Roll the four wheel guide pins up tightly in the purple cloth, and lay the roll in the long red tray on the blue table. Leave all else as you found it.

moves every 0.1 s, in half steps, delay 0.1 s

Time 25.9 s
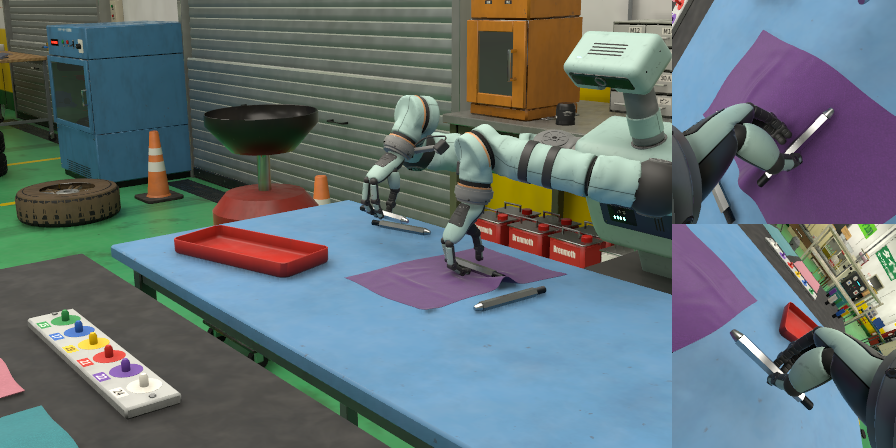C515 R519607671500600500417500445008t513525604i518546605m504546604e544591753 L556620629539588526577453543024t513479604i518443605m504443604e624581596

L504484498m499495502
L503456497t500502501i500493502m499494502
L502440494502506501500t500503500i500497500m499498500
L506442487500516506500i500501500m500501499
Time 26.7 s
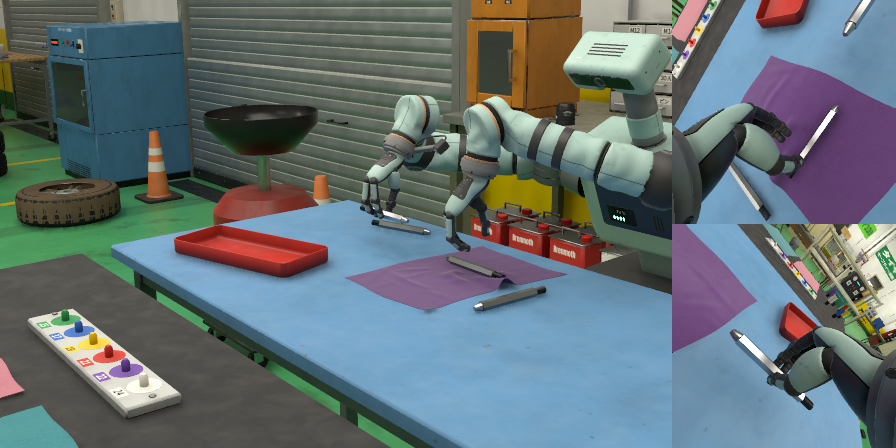C515 R519607671500600500417500445008t513525604i518546605m504546604e544591753 L557607624537591519587459526031t513482604i518439606m504439605e627577594

L507494470504532511500
L509494471502534513500
R514498486503500497500 L509496471501534511500
R529502462508500491500 L507496470501532511500
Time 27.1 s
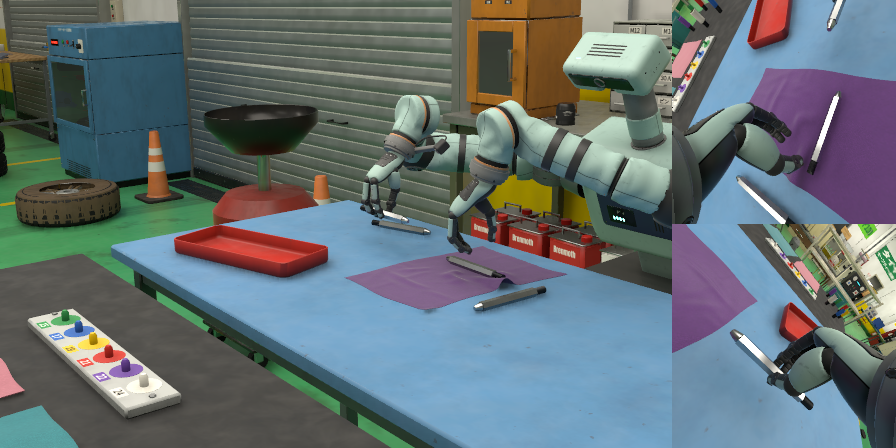C515 R519607670500600500417500445008t513525604i518546605m504546604e544591753 L558607617532594511594467501031t513482604i518439606m504439605e631583589

R543506440513500485500 L509496468502532513500
R555508426513498482500 L509496468504534511500
R561510418514498480500 L509496468504534511500
R561510418514498480500 L509494471502532513500
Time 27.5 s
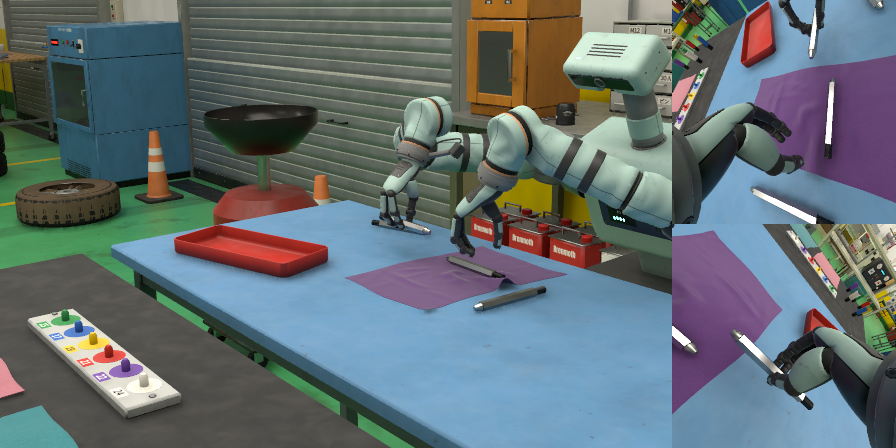C515 R530609657513599509418516445008t513525604i518546605m504546604e543588739 L558606609526596506594476476031t513482604i518439606m504439605e634588585

R561508421514498480500 L509494471501532511500
R560510423512500479500 L509496471501532511500
R560510423512500479500e533500399 L508496472502534513500
R559510424514498480500 L507496470502534513500
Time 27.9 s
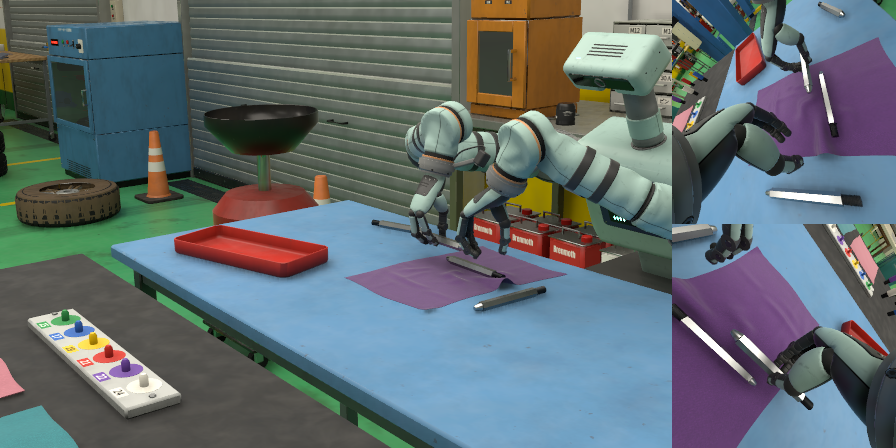C515 R543612639528594521423535447008t513525604i518546605m504546604e547583717 L560606602518598502587485453031t513482604i518439606m504439605e636592583

R548514441510498485500 L507494470501532511500
R532518465505500491500 L508494472501532511500
R519522487501500496500 L506496474501534511500
R510526501t503533484i498480490 L506496474501534511500
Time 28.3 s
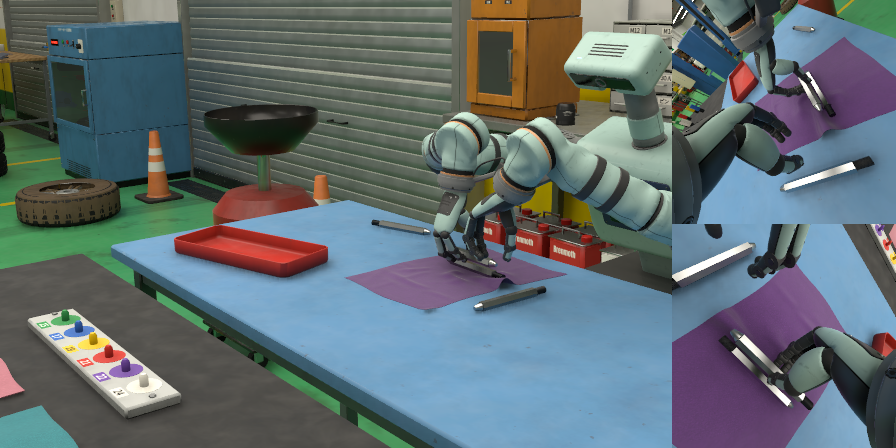C515 R553616627538588528427547450008t513525604i518546605m504546604e554583701 L561606595508600500573494431031t513482604i518439606m504439605e636594583

R505520504t501517494i499490496m500495497 L506494474502530510500
Rt501500500i501500500m500500501 L507494477501526508500
R500496503t500499500i500501500m500501500 L506496487499518507500
R499492502t500499500i500501500m500501500 L505496497
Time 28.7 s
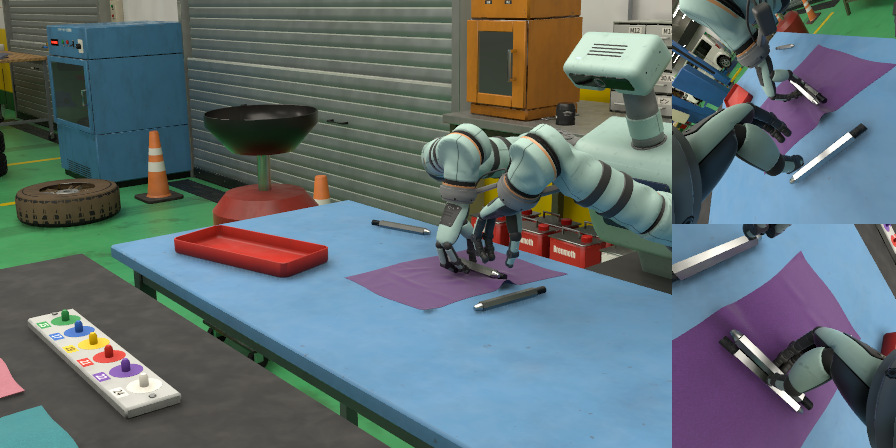C515 R554620627538588528427547450011t514524604i519547606m503548605e554586701 L561605589501600500556500417031t513482604i518439606m504439605e635593584

Rt500498499i499501499m500502499
Rt500497500i500503500m500504500 L502496504500500500500
Rt500496500i500509500m500507500
Rt499499501m500506501
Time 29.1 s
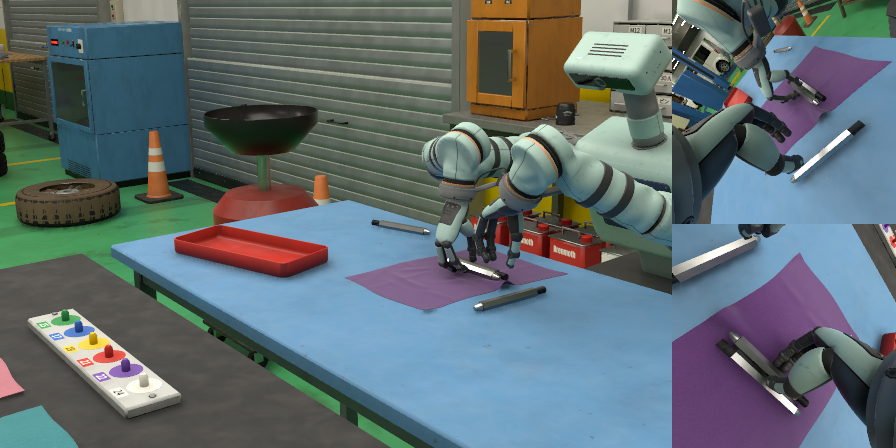C515 R553620627538588528427547450016t513522604i518550606m504551605e554586701 L561605588500600500555500416031t513482604i518439606m504439605e635593584

hold
Rm500502500
Rt500501500
R502498504i499501500m500501500
R500498506 L502496504
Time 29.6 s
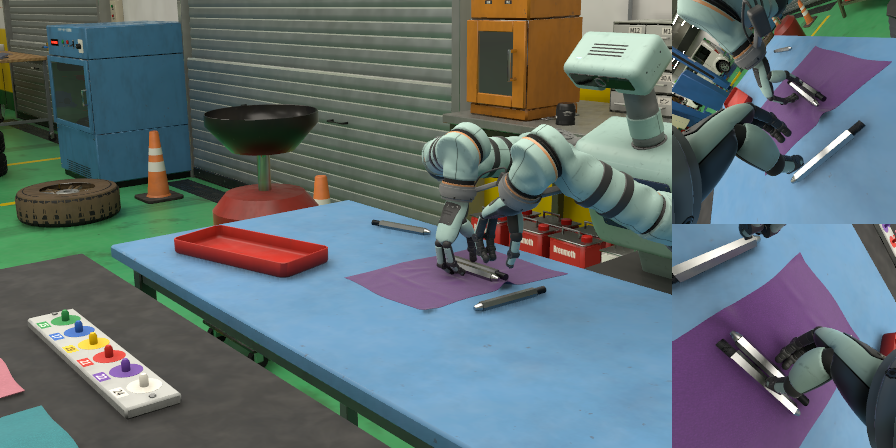C515 R553620627538588528427547450022t513521605i518556605m503556605e554586701 L561605588500600500555500416031t513482604i518439606m504439605e635593584

hold
hold
R503492503i500502500
R503470503
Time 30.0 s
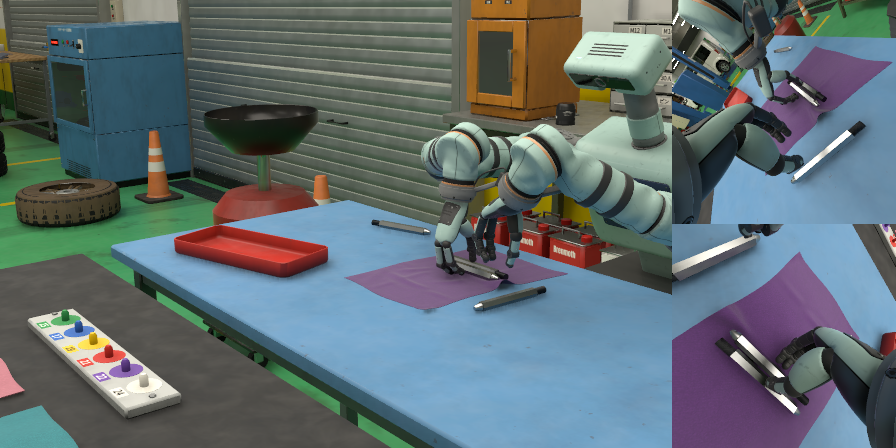C515 R553620628538588528427547450022t513521604i517556605m503556605e554586701 L561605589500600500555500416031t513482604i518439606m504439605e635593584

R499448507t500498500i500503500m500503500
R495442525497498503500t500497500i500503500m500504500
R487446547495496506500t500497500
R478464570491494508500e467502567
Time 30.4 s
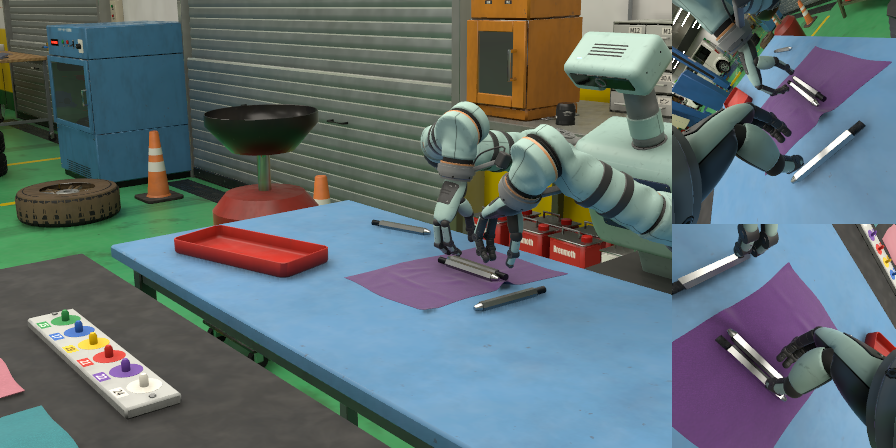C515 R552610631536589527427545448027t513519604i517560605m503559605e554580703 L561605588500600500555500416031t513482604i518439606m504439605e635593584

R472484589488492511500
R468492596490492512500
R468494596490492512500
R471494596490492512500
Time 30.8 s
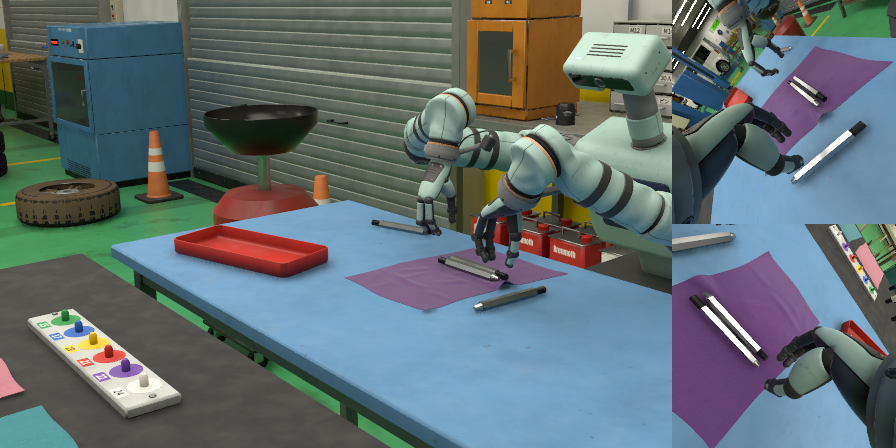C515 R545607649526594520427533441029t513518604i517560605m503560605e546581722 L561605589500600500555500416031t513482604i518439606m504439605e635593584

R471494596490492512500e490530599
R468494596490490512500e498534598
R468494596490490512500e507530603
R468494596490492512500e517522604
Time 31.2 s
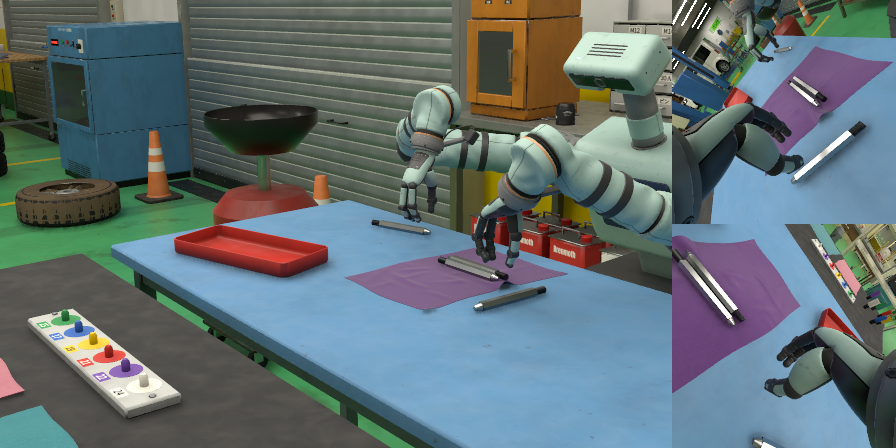C515 R537606673514598511429518432029t513518604i517560605m503560605e544588752 L561605589500600500555500416031t513482604i518439606m504439605e635593584

R470494595490492512500e526520603
R471494596490492512500e537512605
R471496593491492511500e545506598
R474494583492494509500e548498585
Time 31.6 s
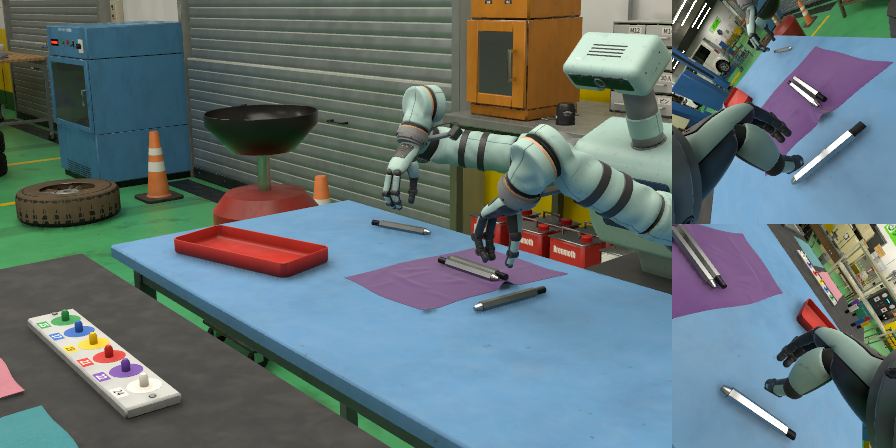C515 R530606691505600504431507428029t513518604i517560605m503560605e549590771 L561605589500600500555500416031t513482604i518439606m504439605e635593584

R480496567492496509500
R490496536
hold
R500498500
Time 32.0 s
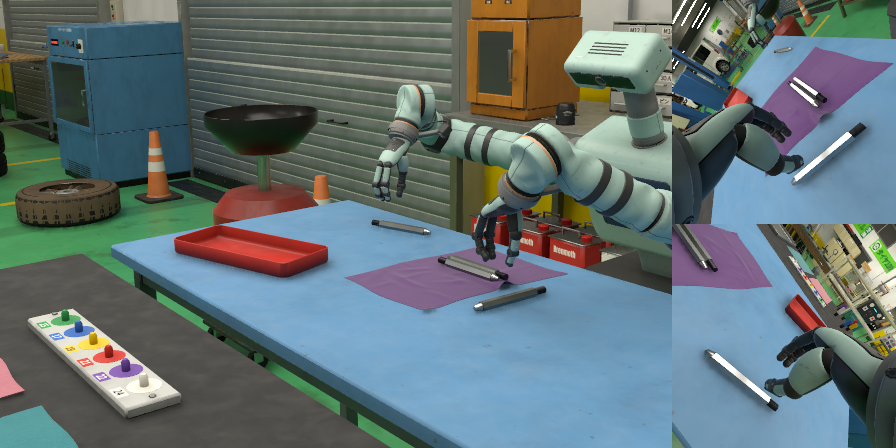C515 R526605702500600499433500426029t513518604i517560605m503560605e559587787 L561605589500600500555500416031t513482604i518439606m504439605e635593585

R502498501
hold
hold
hold
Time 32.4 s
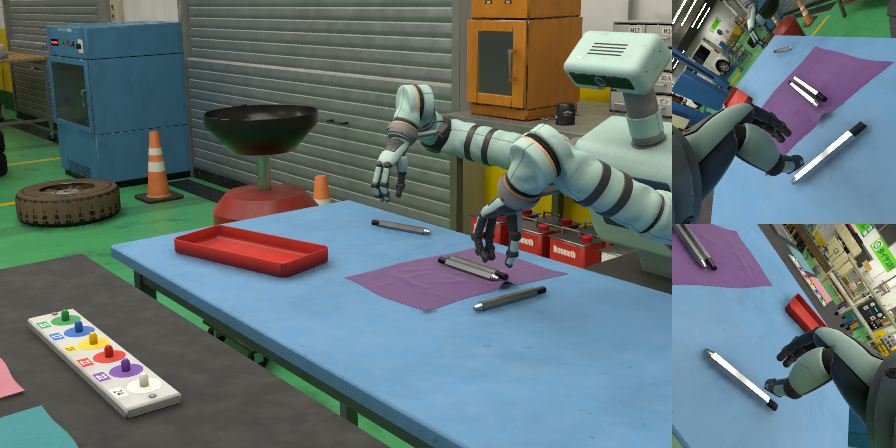C515 R526605702500600500433500426029t513518604i517560605m503560605e559587787 L561605589500600500555500416031t513482604i518439606m504439605e635593584

R503498500 L504498498
R504498498
L506498500
hold
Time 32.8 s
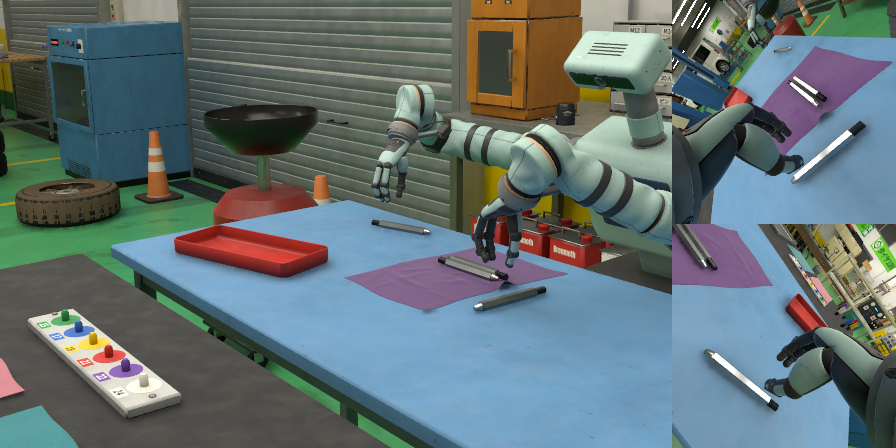C515 R526605702500600500433500426029t513518604i517560605m503560605e559587787 L561605589500600500555500416031t513482604i518439606m504439605e635593584

hold
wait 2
Le501482496
Le511468491
L503496500500500500500e511466493
